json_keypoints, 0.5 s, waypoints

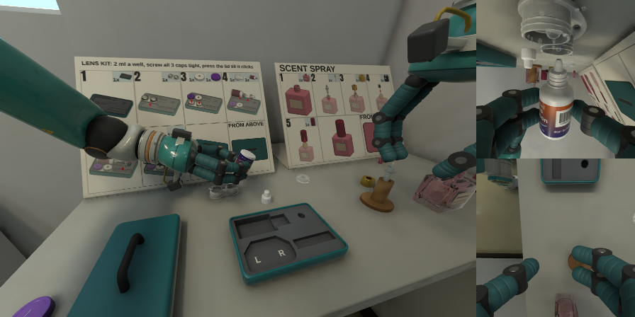R 313 -289 131, -1 0 -100, 100 6 -1, 32, tips 0 -25 145, 12 24 147, -12 24 147. L 467 -95 66, -13 -95 -27, 99 -14 0, 26, tips 0 22 145, 12 -21 146, -12 -21 146. Base. Head -14 26. Camera 194 -23 216, 87 -22 -44, -25 -97 0
{"right": {"points": [314.0, -288.7, 250.6, 287.3, -289.9, 130.8, 339.2, -287.1, 130.5], "thumb": [0.0, -25.1, 145.5], "index": [11.5, 24.0, 146.7], "middle": [-11.5, 24.0, 146.7]}, "left": {"points": [483.1, 19.3, 99.3, 489.8, -98.2, 66.4, 444.6, -91.9, 66.4], "thumb": [0.0, 21.9, 145.1], "index": [11.5, -20.8, 146.4], "middle": [-11.5, -21.0, 146.5]}, "base": [0.0, 0.0, 0.000], "head": [-0.249, 0.450]}

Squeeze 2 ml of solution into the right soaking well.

{"right": {"points": [314.0, -288.7, 250.6, 287.2, -290.0, 130.8, 339.3, -287.1, 130.5], "thumb": [0.0, -25.9, 145.5], "index": [11.5, 24.1, 146.7], "middle": [-11.5, 23.7, 146.5]}, "left": {"points": [483.1, 19.3, 99.4, 482.6, -97.2, 66.4, 451.7, -92.9, 66.4], "thumb": [0.0, 9.4, 140.6], "index": [11.5, -11.4, 143.3], "middle": [-11.5, -10.0, 142.5]}, "head": [-0.249, 0.448]}
